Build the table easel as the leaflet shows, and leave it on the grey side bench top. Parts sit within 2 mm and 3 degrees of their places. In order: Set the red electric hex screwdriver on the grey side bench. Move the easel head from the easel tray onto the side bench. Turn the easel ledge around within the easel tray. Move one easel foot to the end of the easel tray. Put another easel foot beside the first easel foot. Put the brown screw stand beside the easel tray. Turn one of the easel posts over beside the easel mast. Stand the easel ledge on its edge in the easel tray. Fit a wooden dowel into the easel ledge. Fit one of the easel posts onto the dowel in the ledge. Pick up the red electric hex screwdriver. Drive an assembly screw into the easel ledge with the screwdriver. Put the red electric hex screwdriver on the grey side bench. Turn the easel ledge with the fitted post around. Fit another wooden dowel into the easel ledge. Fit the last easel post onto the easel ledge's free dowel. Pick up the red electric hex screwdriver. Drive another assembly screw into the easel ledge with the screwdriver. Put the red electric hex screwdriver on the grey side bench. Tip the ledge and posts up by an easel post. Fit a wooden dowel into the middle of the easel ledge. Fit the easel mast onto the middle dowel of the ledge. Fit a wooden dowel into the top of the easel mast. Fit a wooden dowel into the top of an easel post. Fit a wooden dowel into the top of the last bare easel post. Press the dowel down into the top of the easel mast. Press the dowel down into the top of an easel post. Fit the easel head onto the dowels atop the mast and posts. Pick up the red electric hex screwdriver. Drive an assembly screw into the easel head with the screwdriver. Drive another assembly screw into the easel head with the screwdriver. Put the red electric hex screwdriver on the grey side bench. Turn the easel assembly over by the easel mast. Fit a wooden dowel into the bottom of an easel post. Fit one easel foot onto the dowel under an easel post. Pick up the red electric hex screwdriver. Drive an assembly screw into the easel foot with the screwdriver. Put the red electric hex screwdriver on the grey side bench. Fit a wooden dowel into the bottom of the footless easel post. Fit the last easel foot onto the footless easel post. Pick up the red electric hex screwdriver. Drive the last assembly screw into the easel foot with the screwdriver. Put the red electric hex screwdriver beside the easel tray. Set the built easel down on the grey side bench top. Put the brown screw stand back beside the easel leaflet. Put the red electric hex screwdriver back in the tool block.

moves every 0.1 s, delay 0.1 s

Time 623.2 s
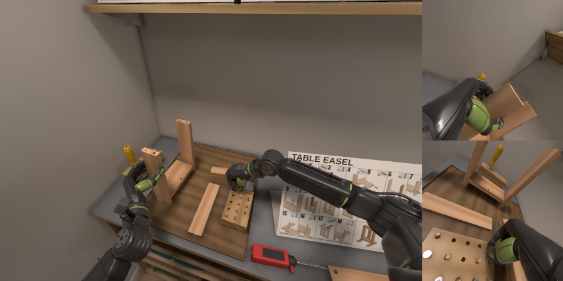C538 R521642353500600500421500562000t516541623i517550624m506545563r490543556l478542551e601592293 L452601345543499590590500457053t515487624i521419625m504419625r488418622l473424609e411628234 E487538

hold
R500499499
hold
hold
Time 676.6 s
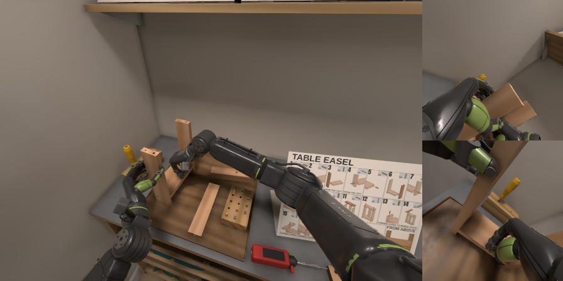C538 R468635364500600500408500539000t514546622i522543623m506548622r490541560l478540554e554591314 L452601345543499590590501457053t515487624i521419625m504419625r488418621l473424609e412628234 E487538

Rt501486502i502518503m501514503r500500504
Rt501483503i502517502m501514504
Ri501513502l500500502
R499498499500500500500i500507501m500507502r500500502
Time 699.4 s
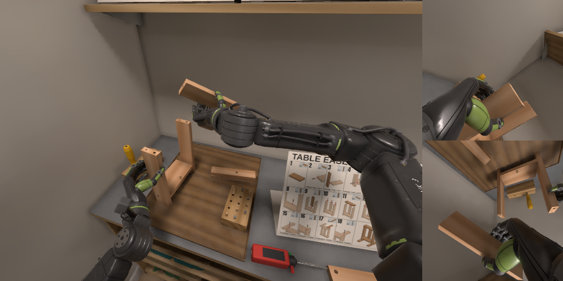C538 R499556371492469595452585524043t516516624i521575625m504575625r488575622l472587610e585559315 L452601345543499590590501457053t515488624i521420625m504419625r488418622l473424609e412628234 E487538

R496490499512498486500e498490501
R496491498512498485500
R495493497511498485500
R494495497511498485500t502551478i499470490
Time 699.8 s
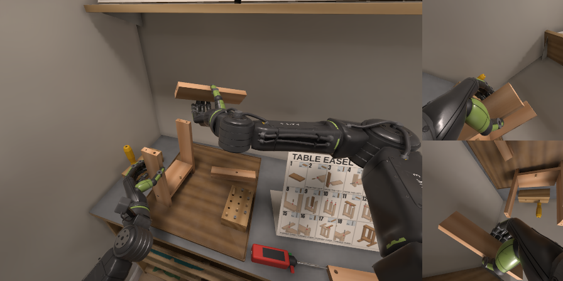C538 R497552371481455587471588539043t516516624i521575625m504575625r488575622l472587610e584555315 L452601345543499590590501457053t515488624i521420625m504419625r488418622l473424609e412628234 E487538

R494495497511498485500
R494496497510498485500
R493499496510498485500
R492501496510498484500
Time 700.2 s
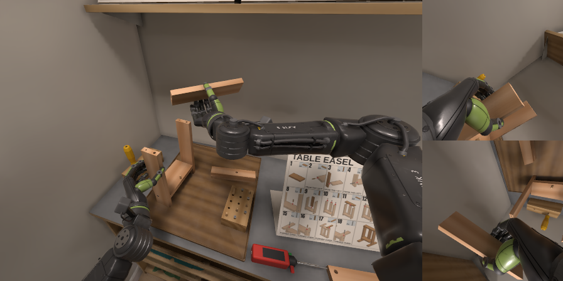C538 R493551370467448579490585552043t515516624i520575625m504575625r488575622l472587610e583553316 L452601345543499590590501457053t515488624i521420625m504419625r488418622l473424609e412628234 E487538

R492503496510498484500
R492505496510498484500
R491507496510498484500
R490508496510498484500
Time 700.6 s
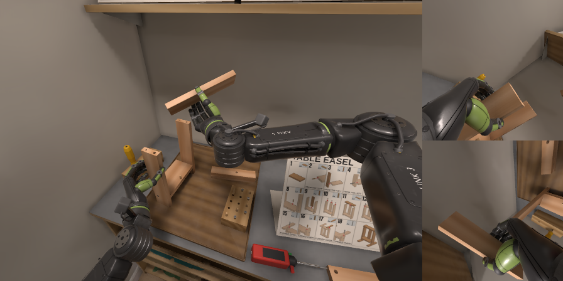C538 R489553368451447569508576564043t514516624i520575625m504575625r488575622l472587610e581552316 L452601345543499590590501457053t515488624i521420625m504419625r488418622l473424609e412628234 E487538

R489510496509498484500
R489512495509498484500
R489514495509498484500 Lt504447480r500508499
R489517496509498484500e491498503
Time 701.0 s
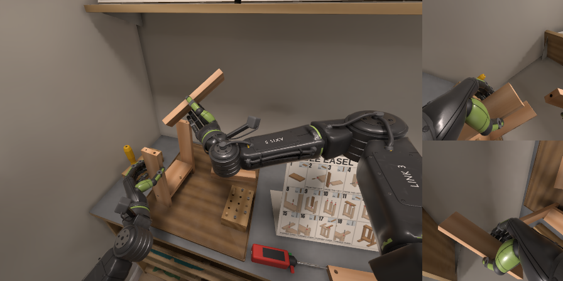C538 R484558366437451560523562575043t514516624i520575625m504575625r488575622l472587610e578552317 L452601345543499590590501457053t515488624i521420625m504419625r488418622l473424609e412628234 E487538

R489520497509499484500
R490522497508499484500
R489525497508499483500
R490529498508499483500
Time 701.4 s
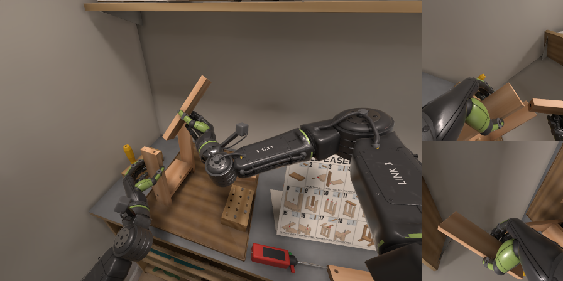C538 R479567365425461553535545582043t514516624i520574625m504575625r488575622l472587610e573552319 L452600345543499590590501457053t515487624i521420625m504419625r488418622l473424609e412628235 E487538

R490534499508499484500
R490538500508499484500
R490541500508499483500
R490541500507499483500e481513503
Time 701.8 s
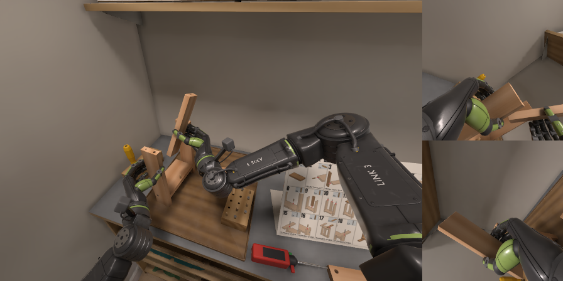C538 R473584365416475548542524587043t514516624i520574625m504575625r488575622l472587610e566558321 L452600345543499590590501457053t515487624i521420625m504419625r488418622l473424609e412628235 E487538

R491539499507499485500e480513502
R492534499506499487500e484516501
R494527499505500489500e493520499
R496519499503500492500e495516499
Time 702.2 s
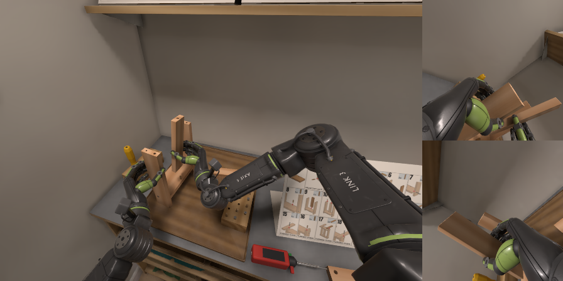C538 R469602365411490545544506589043t514516624i520574625m504575625r488575622l472587610e560566321 L452601345543499590590501457053t515487624i521420625m504419625r488419622l473424609e412628234 E487538

R497510500502500495500e497508499
R498507499501500497500e496503500
R500501499501500499500e498500500
hold
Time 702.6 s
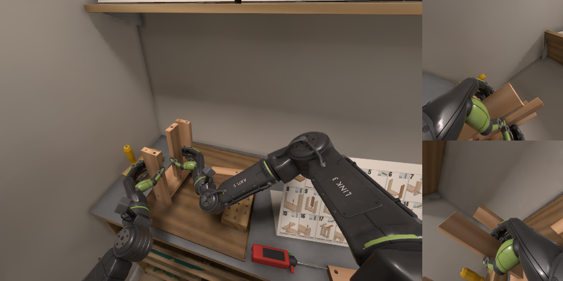C538 R468607365411495544545500590043t514516624i520574625m504575625r488575622l472587610e558568321 L452601345543499590590501457053t515487624i521420625m504419625r488419622l473424609e412628234 E487538

Rt505551478m500484495
hold
hold
hold
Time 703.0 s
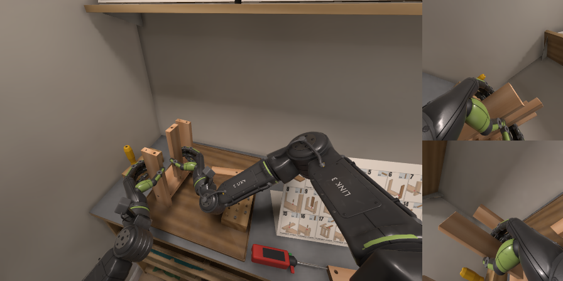C538 R468607365411495544544500590043t514516624i520575625m503575625r487575622l472587610e558569321 L452601345543499590590501457053t515487624i521420625m504419625r488419622l473424609e412628234 E487538

hold
hold
hold
hold
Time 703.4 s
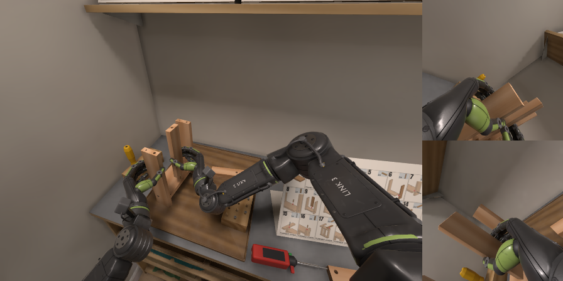C538 R468607365411495544544500590043t514516624i520575625m503575625r487575622l472587610e558568321 L452601345543499590590501457053t515487624i521420625m504419625r488419622l473424609e412628234 E487538

hold
hold
hold
hold
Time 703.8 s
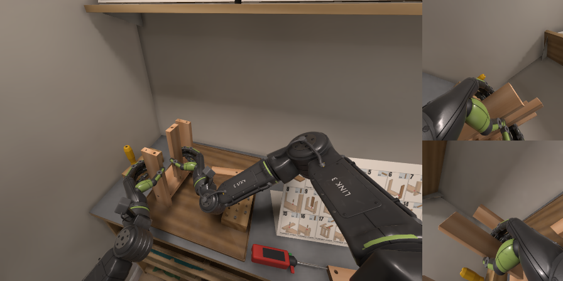C538 R468607365411495544544500590043t514516624i520575625m503575625r487575622l472587610e558568321 L452601345543499590590501457053t515487624i521420625m504419625r488419622l473424609e412628234 E487538

hold
hold
hold
R501504499501500500500
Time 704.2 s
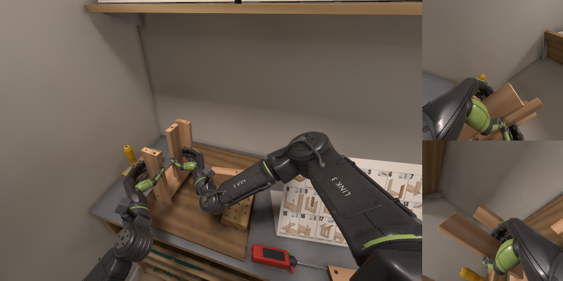C538 R468607365411495544544500590043t514516624i520575625m503575625r487575622l472587610e558568321 L452601345543499590590501457053t515487624i521420625m504419625r488419622l473424609e412628234 E487538

R502509499502501500500
R502508499
R501504498501500500500
R501503499
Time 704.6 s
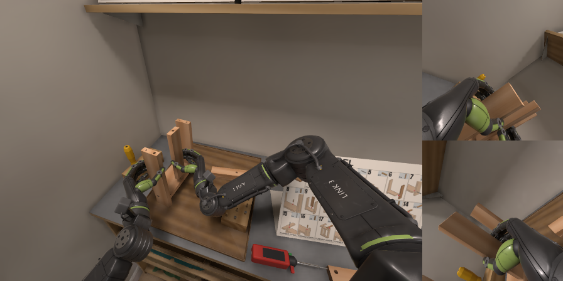C538 R468610365411494545545498589043t514516624i520575625m503575625r487575622l472587610e557571321 L452601345543499590590501457053t515488624i521420625m504419625r488419622l473424609e412628234 E487538

R501504499
R500504499
R500504499
R501504499
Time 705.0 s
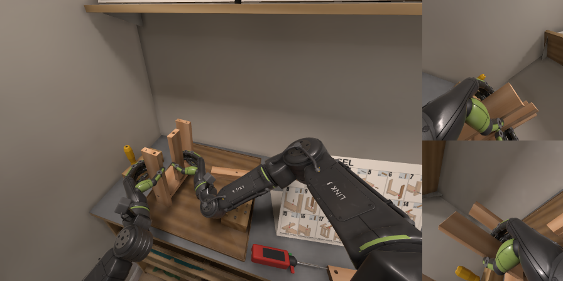C538 R468612365411494545545498589043t514517624i520575625m503575625r487575622l472587610e556573320 L452601345543499590590501457053t515488624i521420625m504419625r488419622l473424609e412628234 E487538

R501504498e503508498
R501504498
hold
hold
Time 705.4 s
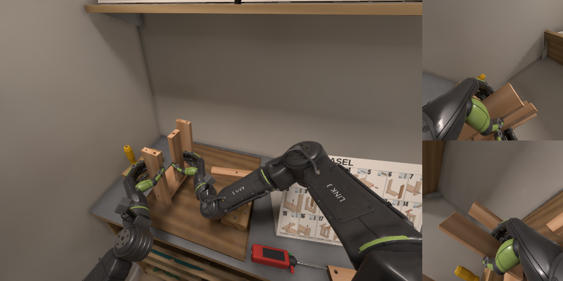C538 R468613365411493545545497589043t515517624i520575625m503575625r488575622l472587610e557575320 L452601345543499590590501457053t515488624i521420625m504419625r488419622l473424609e412628234 E487538

hold
hold
R500505498
R500508498
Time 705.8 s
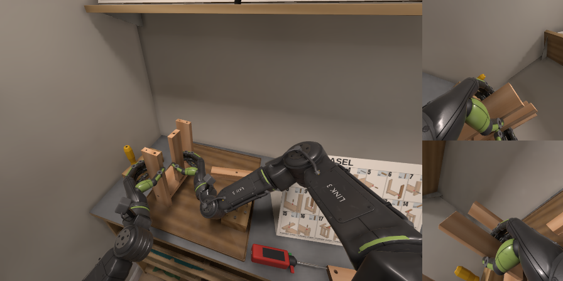C538 R468613365411493545545497589043t515517624i520575625m503575625r488575622l472587610e557575320 L452601345543499590590501457053t515488624i521420625m504419625r488419622l473424609e412628234 E487538

R501510498
R501511497
R501513497
R501514497
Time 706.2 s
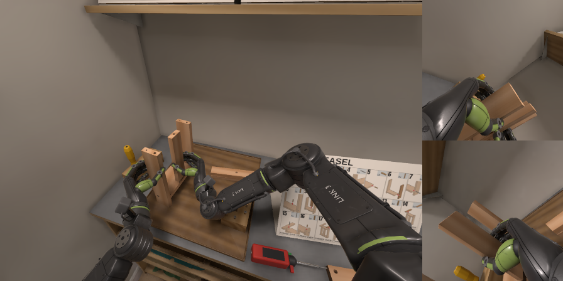C538 R468615366411492545545496589043t517517624i521575625m503575625r488574622l472587610e556576320 L452601345543499590590501457053t515488624i521420625m504419625r488419622l473424609e412628235 E487538

R501515497497500498500
R501515497t503551478i499471491m501484495
hold
hold
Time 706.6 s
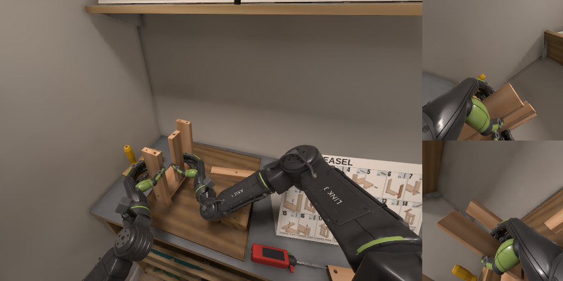C538 R468616366411493545546496589043t520517624i522575625m504575625r488574622l472587610e556577320 L452601346543499590590501457053t515488624i521420625m504419625r488419622l473424609e412628235 E487538

hold
hold
R501512497
R501514497
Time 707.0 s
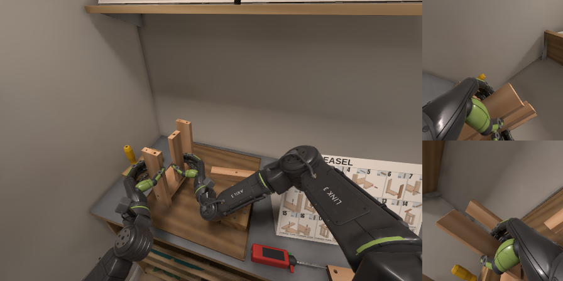C538 R468617366411493545546496589043t520517624i522575625m505575625r488574622l472587610e556578320 L452601346543499590590501457053t515488624i521420625m504419625r488419622l473424609e412628235 E487538

R501515496
R501514496
R501515497
R501514497e503510497
